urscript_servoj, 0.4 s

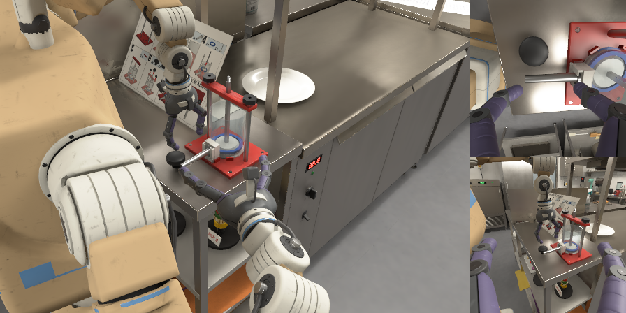R joints -4 48 -6 140 -45 14 146, 260 -91 278, 18 98 -7, 98 -18 -3, 126, tips 0 -74 146, 0 74 147. L joints 103 35 -116 126 -68 -9 15, 327 237 107, 11 -2 -99, 95 30 10, 64, tips 0 41 146, 0 -40 147. Torso joints 629. Base. Camera -31 -616 778, 40 68 -62, 88 -48 4
servoj([-0.0709, 0.8312, -0.0961, 2.4431, -0.7811, 0.2495, 2.5529]) # right
rq_move(0) # right
set_thumb([0.000, -0.074, 0.146]) # right
set_index([0.000, 0.074, 0.147]) # right
servoj([1.7931, 0.6112, -2.0287, 2.1997, -1.1788, -0.1526, 0.2698]) # left
rq_move(125) # left
set_thumb([0.000, 0.041, 0.146]) # left
set_index([0.000, -0.040, 0.147]) # left
set_torso([0.629])
set_base([0.000, 0.000, 0.0000])

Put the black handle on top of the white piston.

servoj([-0.0741, 0.8306, -0.0993, 2.4397, -0.7797, 0.2504, 2.5458]) # right
servoj([1.6999, 0.6704, -2.1007, 2.1395, -1.1324, -0.1530, 0.3730]) # left
rq_move(124) # left
set_torso([0.631])
set_base([0.000, 0.000, -0.0002])
